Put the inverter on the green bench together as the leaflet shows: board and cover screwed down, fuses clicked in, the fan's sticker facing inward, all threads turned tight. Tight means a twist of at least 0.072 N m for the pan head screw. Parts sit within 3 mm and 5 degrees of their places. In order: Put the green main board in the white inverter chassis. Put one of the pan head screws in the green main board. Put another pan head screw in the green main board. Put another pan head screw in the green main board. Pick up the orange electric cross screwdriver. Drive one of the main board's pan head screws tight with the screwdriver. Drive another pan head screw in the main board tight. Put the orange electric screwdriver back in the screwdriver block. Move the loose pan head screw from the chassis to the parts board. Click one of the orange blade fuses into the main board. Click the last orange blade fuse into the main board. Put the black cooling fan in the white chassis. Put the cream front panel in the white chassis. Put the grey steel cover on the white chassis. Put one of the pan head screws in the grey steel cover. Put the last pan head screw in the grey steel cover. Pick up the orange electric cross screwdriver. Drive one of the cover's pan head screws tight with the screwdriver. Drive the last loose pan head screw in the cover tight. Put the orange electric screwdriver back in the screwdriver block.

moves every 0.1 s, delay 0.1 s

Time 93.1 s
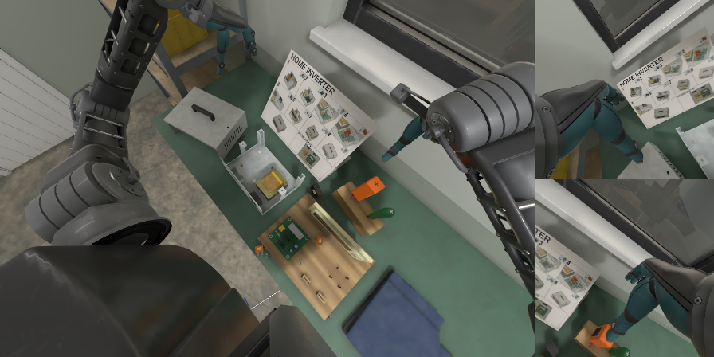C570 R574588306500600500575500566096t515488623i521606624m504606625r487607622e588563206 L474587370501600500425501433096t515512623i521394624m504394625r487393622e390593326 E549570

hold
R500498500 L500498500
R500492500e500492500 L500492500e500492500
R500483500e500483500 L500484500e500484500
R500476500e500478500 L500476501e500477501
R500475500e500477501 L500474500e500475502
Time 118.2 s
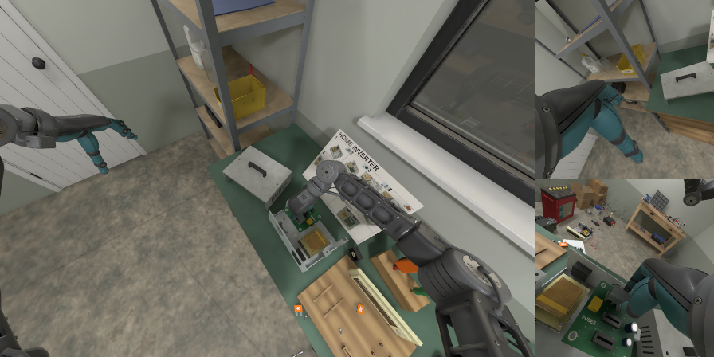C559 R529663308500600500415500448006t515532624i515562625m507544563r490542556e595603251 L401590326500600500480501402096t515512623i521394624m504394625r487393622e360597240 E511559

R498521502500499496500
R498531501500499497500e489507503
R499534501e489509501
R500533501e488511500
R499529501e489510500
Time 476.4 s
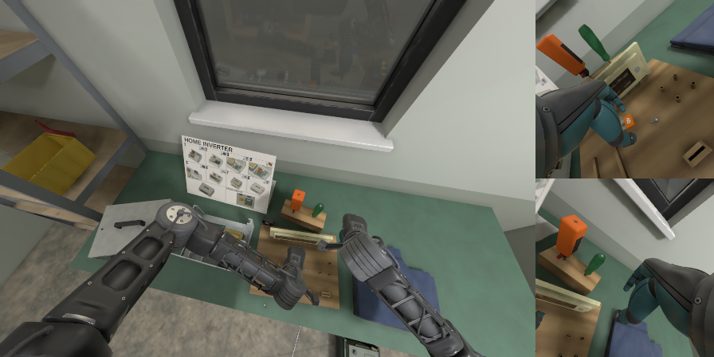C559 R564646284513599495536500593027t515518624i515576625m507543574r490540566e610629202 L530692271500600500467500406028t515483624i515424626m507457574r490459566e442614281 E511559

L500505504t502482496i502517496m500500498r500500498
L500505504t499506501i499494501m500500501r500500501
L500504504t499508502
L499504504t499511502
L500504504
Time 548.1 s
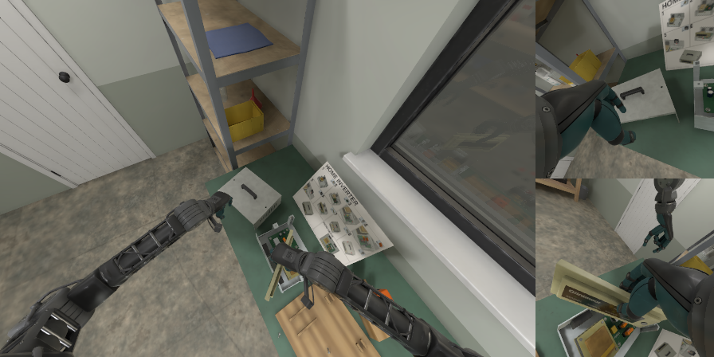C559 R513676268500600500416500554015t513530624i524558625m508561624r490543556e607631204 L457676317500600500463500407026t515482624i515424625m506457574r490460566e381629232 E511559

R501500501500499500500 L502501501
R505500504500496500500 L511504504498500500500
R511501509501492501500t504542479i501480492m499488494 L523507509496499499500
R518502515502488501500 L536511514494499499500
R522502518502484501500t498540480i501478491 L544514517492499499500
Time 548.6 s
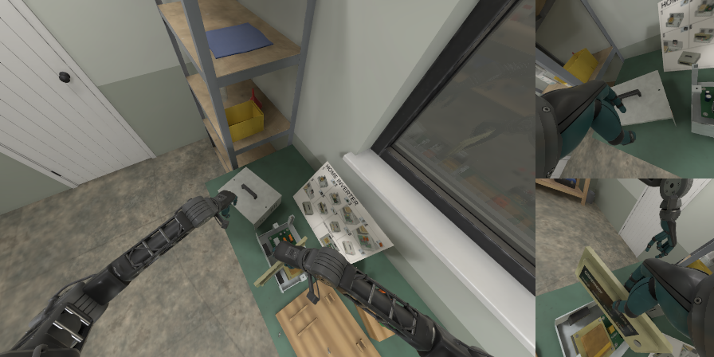C559 R516676271499600501412499547013t523531624i520561625m507557623r490543556e609629206 L463679320501600496464496407026t515482624i515424625m506457574r490460566e386632235 E511559

R524502519502483501500i499476489 L548515519491499499500
R524502520502483502500 L549516519492499498500
R523503519502483502500t498539480 L549516518492499498500
R523502519502482502500t497539480i503478490 L548516518492499499500
R524502519502482501500 L548516519492499499500
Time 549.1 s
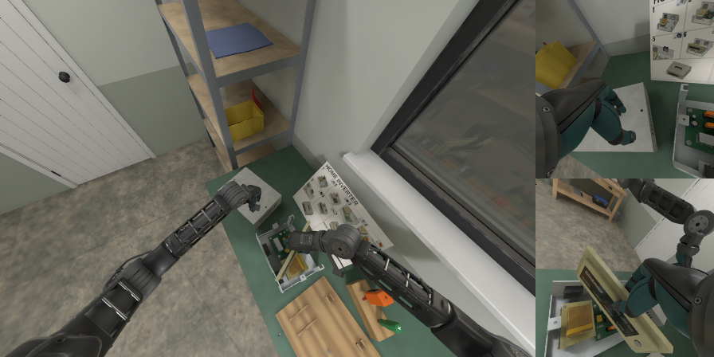C559 R528678281496600504402495517013t522531624i517561625m506558623r490543556e615622212 L489687329504598479466482408026t515482624i515424625m506457574r490460566e411640250 E511559

R524502520502482501500t496539480i501477490 L548516518492499498500
R523503519502483501500 L548516518492499498500
R522502519502483501500m497482492 L546516518492499499500
R519502516501486501500 L539513515493499499500
R514502512501489501500t507538482m497481491 L529510511495499499500
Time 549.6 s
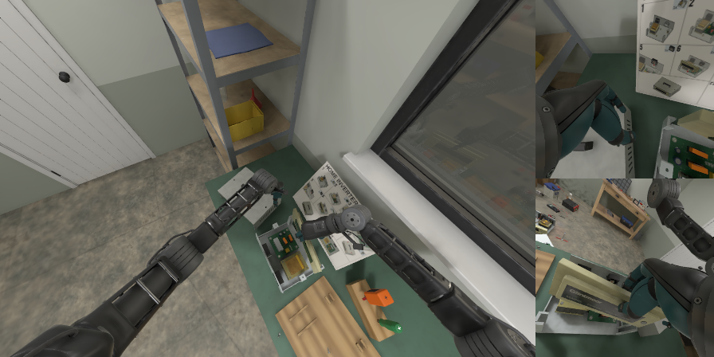C559 R540679291492600506401493485015t511532624i522560625m508563625r490543556e613619220 L514696338507593464466468411026t515482624i515424625m506457574r490460566e440634264 E511559

R507501505 L514506505
R503500502t508538481m498480490
L499501500
hold
hold
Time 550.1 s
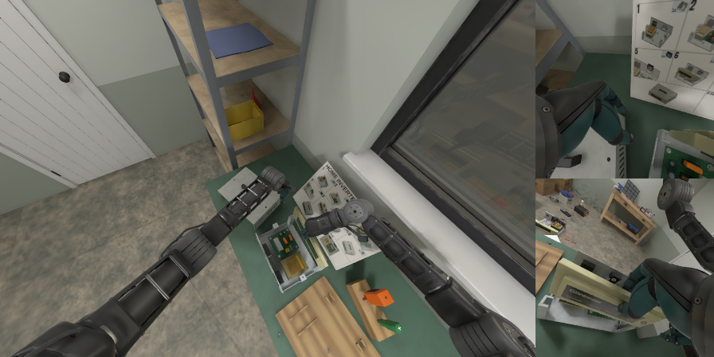C559 R543680294491599506403492479015t512532624i522560625m508562625r490543556e612619222 L520698339508592461467466412026t515482624i515424625m506457574r490460566e450629268 E511559

Rt509539481i498479491
hold
hold
R501503500500498501500
R502506501500497501500
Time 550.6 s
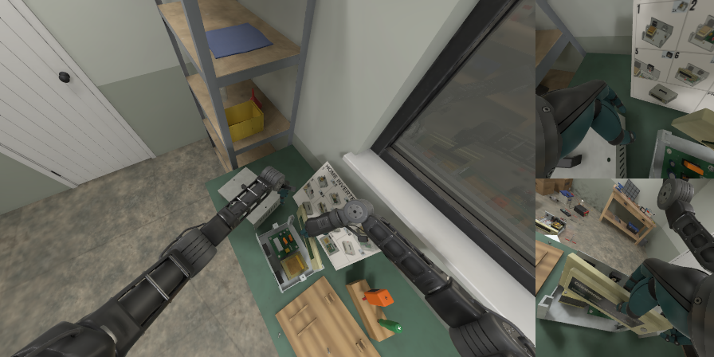C559 R543680294491599506403492478015t515531624i518560625m507561624r490543556e612619222 L520698339508592461467466412026t515482624i515424625m506457574r490460566e450629268 E511559

R502508501500497502500t505540480m498483492
R502507501499497502500
R503508501499496502500
R502507502500497502500
R501504501500498501500
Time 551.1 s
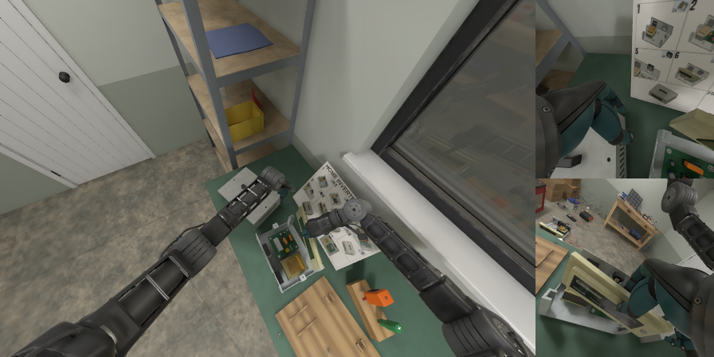C559 R544684294487599504405489472015t515531624i518561625m506561624r490543556e610621224 L520698339508592461467466412026t515482624i515424625m506457574r490460566e450629268 E511559

hold
Rt504539480i502477490
hold
hold
R500499500500499500500
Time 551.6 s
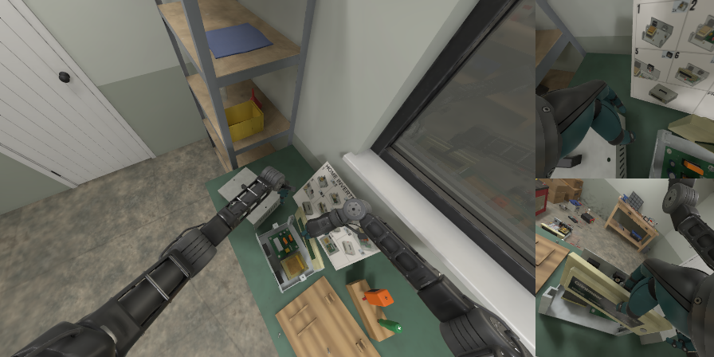C559 R544685294486599504405488471015t515531624i520561625m507561624r490543556e609621224 L520698339508592461467466412026t515482624i515424625m506457574r490460566e450629268 E511559

R500498501500497499500
R500498501500495499500
R500498501500494498500
R500499500499494498500
R500500500499494498500
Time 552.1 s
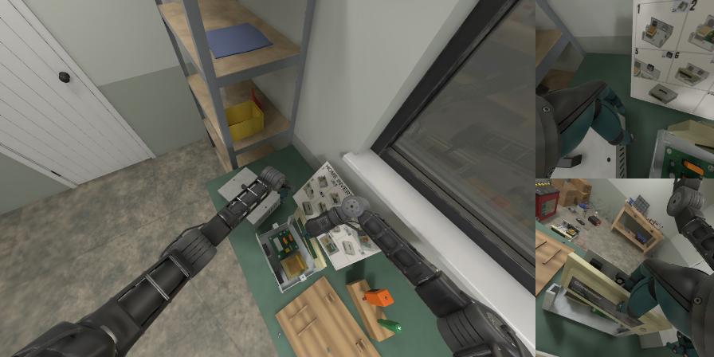C559 R544684294488599503407490464015t515531624i520561625m507561624r490543556e608621226 L520698339508592461467466412026t515482624i515424625m506457574r490460566e450629268 E511559

R500500501500494499500
R500500501500494499500
R500500501499494498500t503539480i500478490
R499500500499494498500
R500500500500495498500
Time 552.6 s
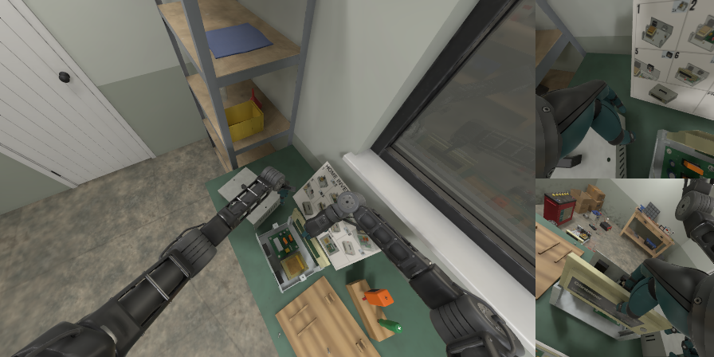C559 R544684295491600501411492454015t514531624i520561625m507561624r490543556e606620230 L520698339508592461467466412026t515482624i515424625m506457574r490460566e450629268 E511559

R500501500500496499500
hold
hold
hold
hold
R500499500500501500500
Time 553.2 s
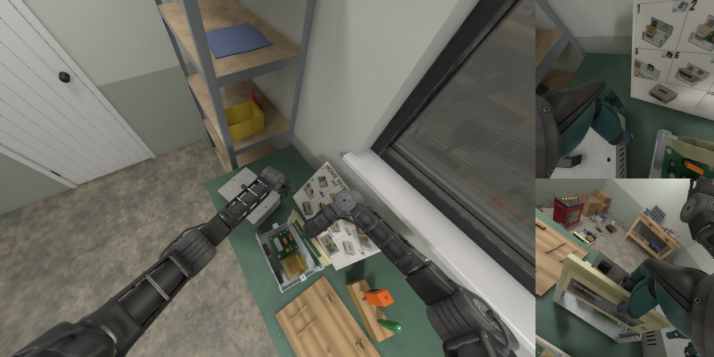C559 R544685294492600500414493450015t514531624i520560625m507561624r490543556e604620232 L520698339508592461467466412026t515482624i515424625m506457574r490460566e450629268 E511559

R500500500500502500500
R500500500500502500500
R499500500500502501500
R499500500500502501500
R500500500500502500500
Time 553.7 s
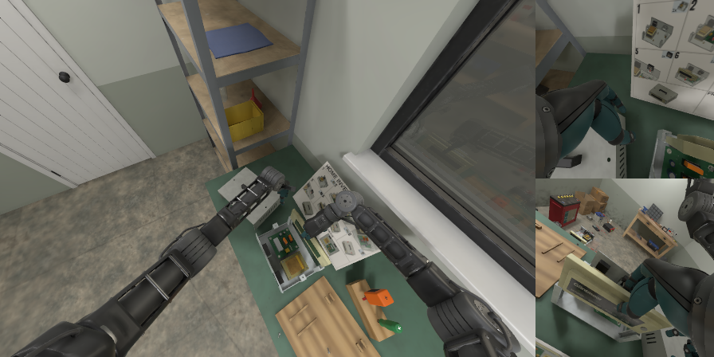C559 R544685295491600500412493453015t514531624i520560625m507561624r490543556e605620231 L520698339508592461467466412026t515482624i515424625m506457574r490460566e450629268 E511559

R500500500500502500500
R500500500500502501500
hold
R500500500500501500500
R500500500
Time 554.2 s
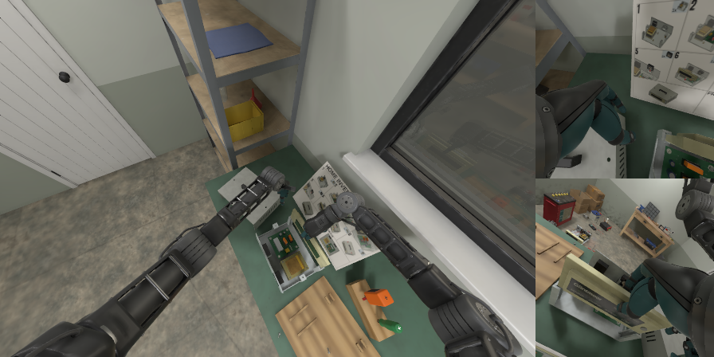C559 R544685294491600501411492455015t514531624i520560625m507561624r490543556e605621230 L520698339508592461467466412026t515482624i515424625m506457574r490460566e450629268 E511559

hold
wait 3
R501500499
R501501499501501500500
R500502499
R500502500
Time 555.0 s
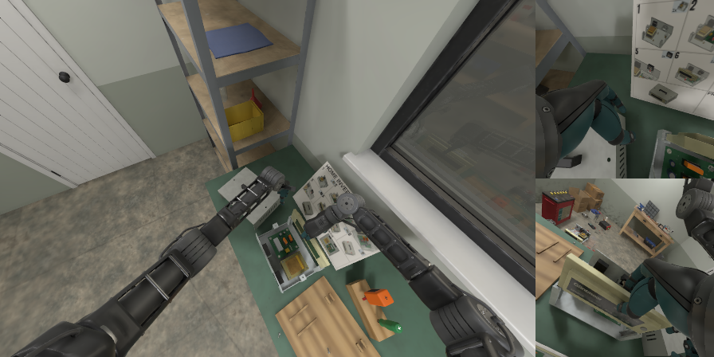C559 R544686294491600502410492457015t514531624i520560625m507561624r490543556e606621230 L520698339508592461467466412026t515482624i515424625m506457574r490460566e450629268 E511559

R500502500
R500502500
R500502500
R500502500
R500502500
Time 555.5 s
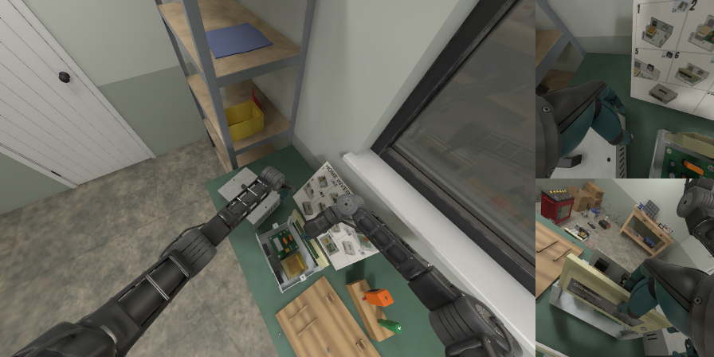C559 R544687294491600502410492457015t514531624i520560625m507561624r490543556e605621229 L520698339508592461467466412026t515482624i515424625m506457574r490460566e450629268 E511559

R500502500
R500502500
R500502500
R500502500
hold
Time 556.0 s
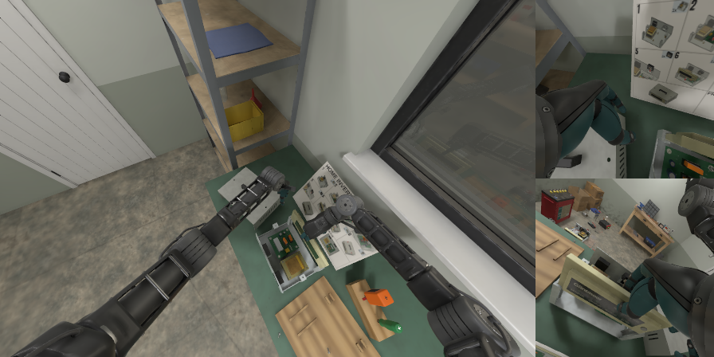C559 R544688294491600502410492457015t514531624i520560625m507561624r490543556e605622229 L520698339508592461467466412026t515482624i515424625m506457574r490460566e450629268 E511559

hold
R500500500
Rt503539480m498482491
hold
R500502500
R500505500
R500510500
R500513500
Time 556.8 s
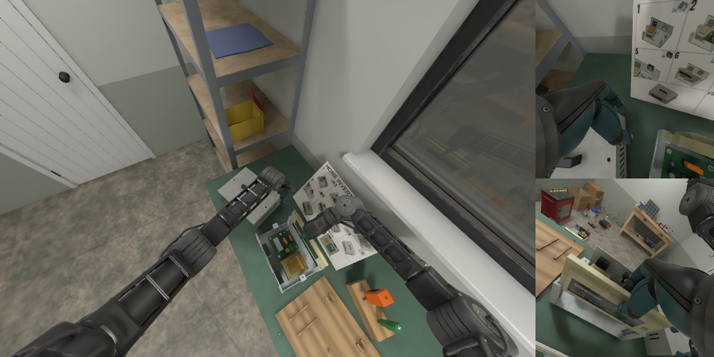C559 R544690294491600502410492457015t513531624i519560625m506561624r490543556e604622229 L520698339508592461467466412026t515482624i515424625m506457574r490460566e450629268 E511559

R500515500m499483492
R500516500
R500517500
R500516500
R500516500
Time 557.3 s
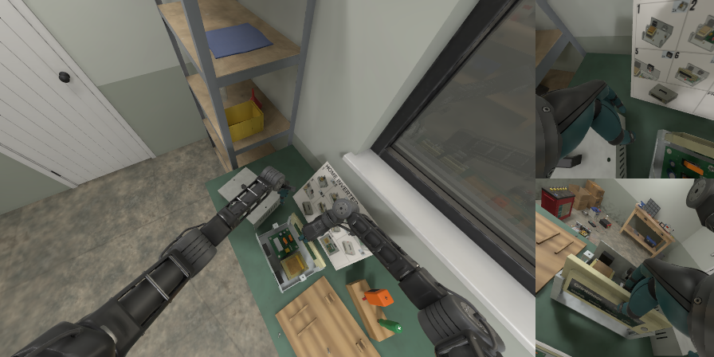C559 R544698294491600501410492457015t513531624i519560625m505561624r490543556e601625230 L520698339508592461467466412026t515482624i515424625m506457574r490460566e450629268 E511559

R501516500
R500515500
R500512500
R500507500
hold
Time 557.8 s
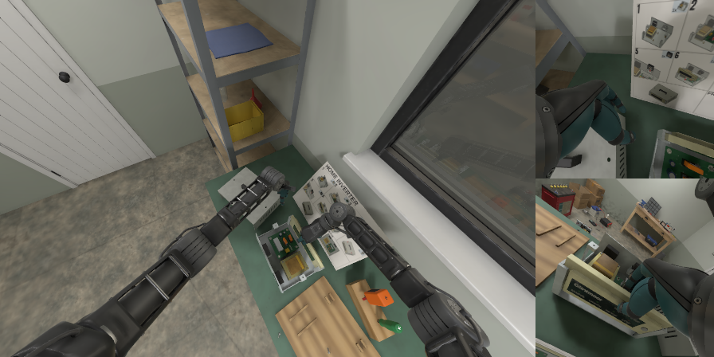C559 R544707294491600501410492457015t513531624i519560625m505561624r490543556e597627230 L520698339508592461467466412026t515482624i515424625m506457574r490460566e450629268 E511559

R500500500
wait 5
R500500500
R500502501
R500504501
R500505500
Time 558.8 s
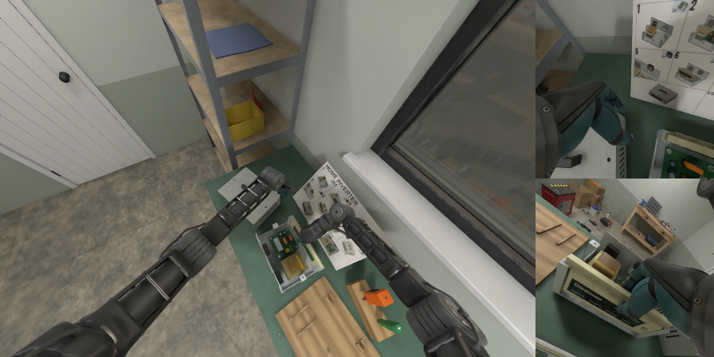C559 R544708294491600502410492457015t513531624i519560625m505561624r490543556e597627231 L520698339508592461467466412026t515482624i515424625m506457574r490460566e450629268 E511559

R500505500
R500505500
R500505500
R500505500
R500505500
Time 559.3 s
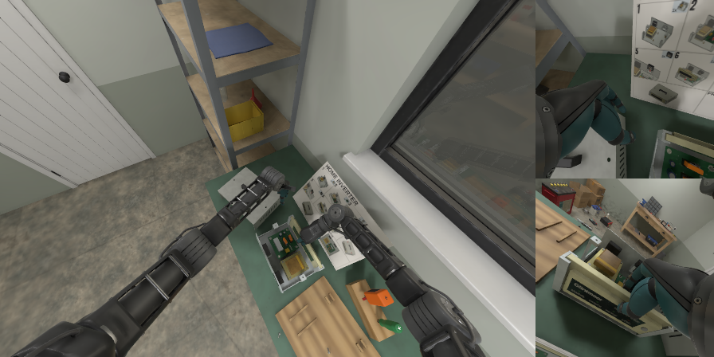C559 R544710294491600502410492457015t513531624i519560625m505561624r490543556e595628231 L520698339508592461467466412026t515482624i515424625m506457574r490460566e450629268 E511559

R500504500
R500504500
R500505500
R500499500
hold
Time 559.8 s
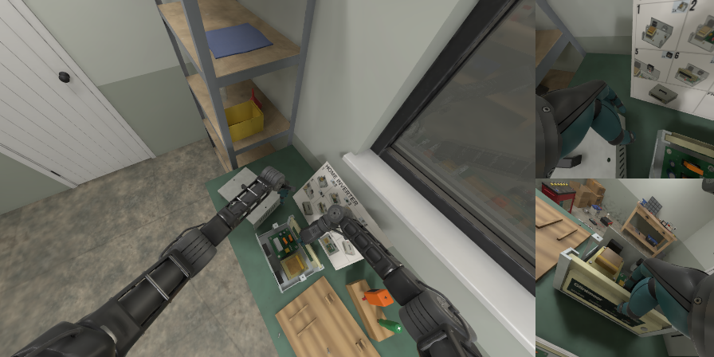C559 R544713294491600502410492457015t513531624i519560625m505561624r490543556e594629232 L520698339508592461467466412026t515482624i515424625m506457574r490460566e450629268 E511559

hold
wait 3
Rt501525491i501486495m500490496
Rt500504499i501498499m500498499
R501499500t500498500i499502500m500502500
Rt500497500i499504500m500504500
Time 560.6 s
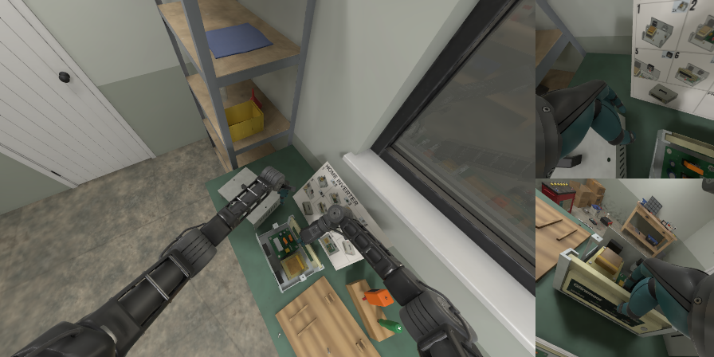C559 R544712294491600502410492457016t513530624i520561625m505561624r490543556e594629231 L520698339508592461467466412026t515482624i515424625m506457574r490460566e450629268 E511559

Rt500492499i499508500m500508500r500499502
Rt501490499i502511500m500511500r500499505
Rt502494500i503507500m501507501r500499505
Ri503503500r500499506
Rt501501500i502500500r500499505
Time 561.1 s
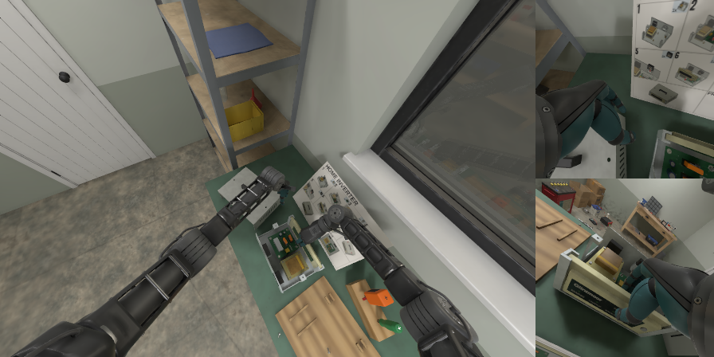C559 R544712294491600502410492457038t514520624i521572625m506572625r490542560e594629231 L520698339508592461467466412026t515482624i515424625m506457574r490460566e450629268 E511559

Rt501501500r500499504
Ri501500500
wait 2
Lt500501500i500499501m500500501
Lt500507501i501491501m500499511r500501505
Lt500518501i501482501m499490531r499499524
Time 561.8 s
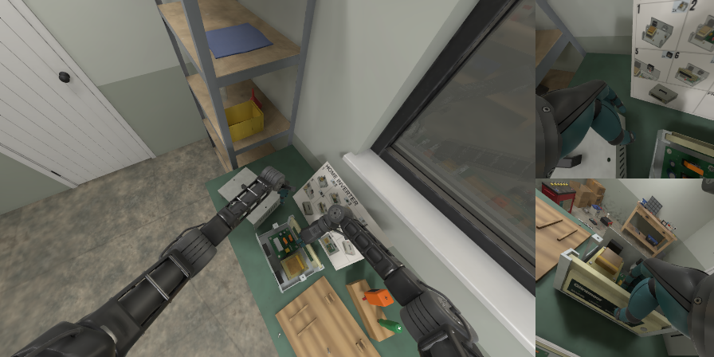C559 R544712294491600502410493457037t515521624i523572625m506573625r490540566e594629231 L520698339508592461467466412027t515482624i515423626m506457575r490460566e450629268 E511559

Lt500525499i505476499m498462546r498473550
Lt500523497i505479497m498441537r498446549
Li502488498m499449518r498437527
Li502495499m500475502r500464506
Li501499500m500491499r500483498
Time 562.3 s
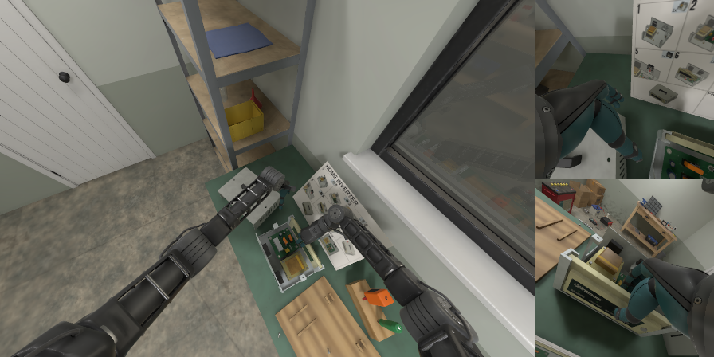C559 R544712294491600502410493457037t515521624i523572625m506573625r490540566e594629231 L520698339508592461467466412096t515511623i520394624m504399626r488404623e450629268 E511559

Lr500493499
hold
hold
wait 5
R500495500 L492499504502503500500t500492502i500504501m500505500r500504500
R500489500 L483497508505506500500t500481502i500512501m500513500r500512500
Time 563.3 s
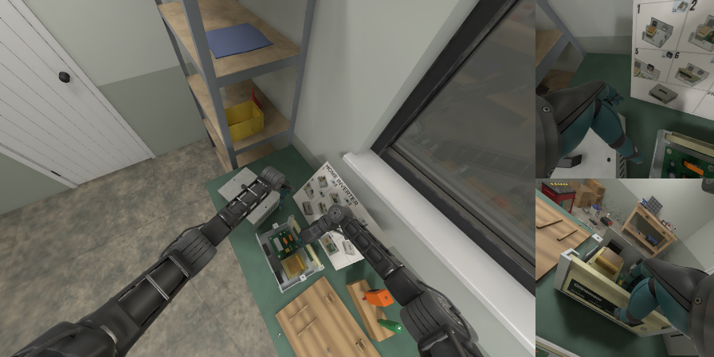C559 R544712294491600502410493457037t515521624i523572625m506573625r490540566e594629231 L520698339508592461467466412096t515512623i521394624m504394625r488394622e450629268 E511559

R499481500 L474496513508508500500i500515501
R500475500 L469495515510510499500t500488500i500512500m500513500r500511500
R506472501499505500500 L466495517510511499500t500489500i500511500m500512500r500511500
R510472503499510499500 L465494518510512500500t500488500i500511500m500512500r500511500
R514476503499513499500 L466495517511512500500t500494500i500512500m500512500r500511500
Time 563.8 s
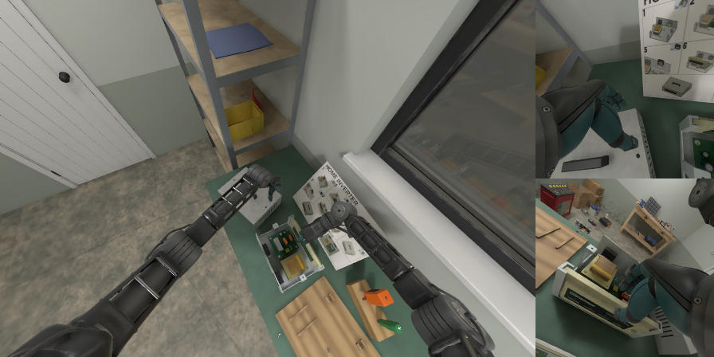C559 R545702294491600502409493459037t515521624i523572625m506573625r490540566e600626229 L506696347503597474453479414064t515491624i521413626m504412625r488410622e438632268 E511559

R516481504499516499500 L465495517511511499500t500497500i500505500m500505500r500510500
R518484504498517498500 L464495517510511499500t500498500i500504500m500505500r500505500
R518483505498518498500 L466495517510511500500i500502500r500504500
R518483505499518499500 L472496514509510500500i500503500m500501500
R518484504499517499500e518488486 L479497510507507500500t501489498i500508499m500503499
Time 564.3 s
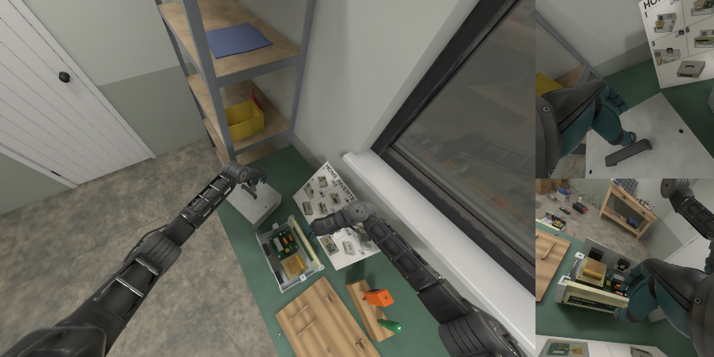C559 R554691296495600501401495487037t515521624i523572625m506573625r490540566e610622222 L487693357500600494436495424044t515483625i521424626m504424625r488423622e423632267 E511559

R519484504499517498500 L489498505t501496499i500503499m500501500
R519482505499518498500 L497499503501501500500t500501500i500498500
R518483504499518498500 Lm500499501
R517484504499517498500
R515486504499514499500
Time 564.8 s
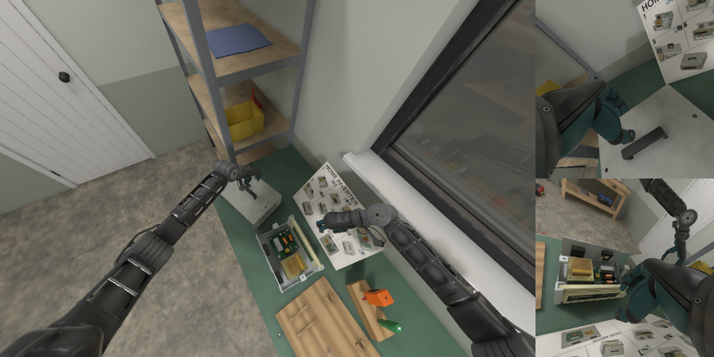C559 R563682298498600501402498520037t515521624i523572625m506573625r490540566e618616215 L481692360500600500430500428040t515480624i521426625m504425625r488424622e419631267 E511559

R512490503499510499500 L500500500
R506495501500505499500
R502498501500502500500
hold
hold
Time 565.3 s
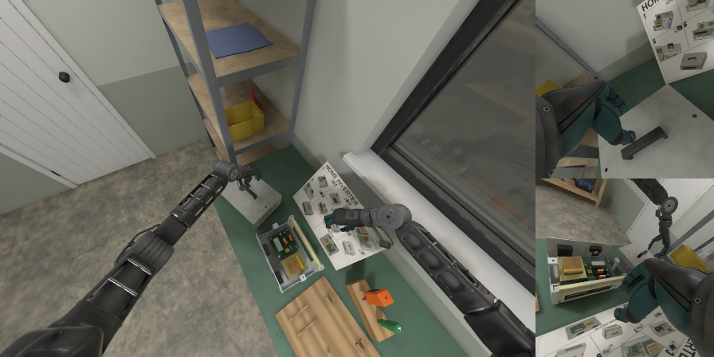C559 R569677300500600500406500535037t515521624i523572625m506573625r490540566e621613211 L481692360500600500431500428041t515481624i521425625m504425626r488424622e419631267 E511559

hold
L495506493500499500500
L490512486500498500500
L487516482
L489516484500498499500
